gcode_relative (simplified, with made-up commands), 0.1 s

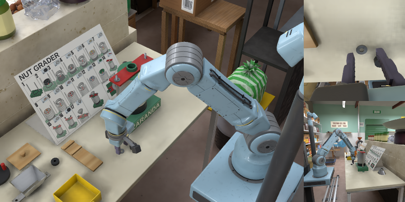R 457 274 25, 0 0 -100, 15 -99 0, 38. Base. Camera -158 844 1091, 45 -55 -70, -78 -63 0

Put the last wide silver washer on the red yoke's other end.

G91 G1 X0.1 Y-0.8 Z-1.9
